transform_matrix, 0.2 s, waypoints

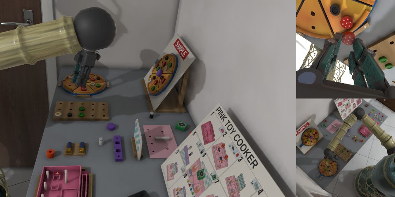R 619 22 75, -30 -5 -95, 16 -99 0, 25. Camera 280 -1102 683, 47 73 -50, 87 -48 11
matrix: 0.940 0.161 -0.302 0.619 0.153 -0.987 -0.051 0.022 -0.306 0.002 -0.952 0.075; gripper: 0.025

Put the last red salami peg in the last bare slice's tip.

matrix: 0.942 0.149 -0.301 0.610 0.142 -0.989 -0.045 0.097 -0.304 0.000 -0.953 0.068; gripper: 0.020
